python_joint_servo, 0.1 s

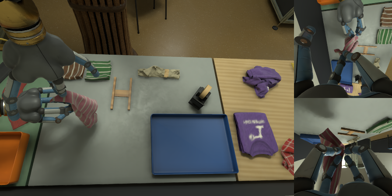R joints 41 66 -98 80 127 -62 -132, 668 -4 166, -26 81 -53, -79 14 60, 21, tips 0 -22 175, 20 0 174, 0 19 174, -19 0 174. L joints 33 109 -99 105 97 -69 114, 708 51 384, 20 -8 -98, -73 -68 -9, 0, tips 0 11 182, 116 0 177, -4 -2 180, -115 0 177. Torso joints 428. Base. Camera 890 266 800, -37 7 -93, 1 100 7
right.servo_j([0.714, 1.151, -1.712, 1.388, 2.219, -1.091, -2.309])
right.gripper.move(0.021)
right.move_thumb(0.000, -0.022, 0.175)
right.move_index(0.020, 0.000, 0.174)
right.move_middle(0.000, 0.019, 0.174)
right.move_ring(-0.019, 0.000, 0.174)
left.servo_j([0.567, 1.906, -1.731, 1.824, 1.691, -1.198, 1.989])
left.gripper.move(0.000)
left.move_thumb(0.000, 0.011, 0.182)
left.move_index(0.116, 0.000, 0.177)
left.move_middle(-0.004, -0.002, 0.180)
left.move_ring(-0.115, 0.000, 0.177)
torso.move(0.428)
base.move(0.000, 0.000, 0.000)

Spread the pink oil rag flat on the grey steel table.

right.servo_j([0.706, 1.149, -1.712, 1.401, 2.211, -1.075, -2.293])
right.gripper.move(0.029)
right.move_thumb(0.000, -0.028, 0.179)
right.move_index(0.028, 0.000, 0.179)
right.move_middle(0.000, 0.027, 0.179)
right.move_ring(-0.027, 0.000, 0.179)
left.servo_j([0.568, 1.906, -1.731, 1.825, 1.692, -1.198, 1.988])
left.move_thumb(0.000, -0.021, 0.161)
left.move_index(0.116, 0.000, 0.176)
left.move_middle(0.000, 0.037, 0.152)
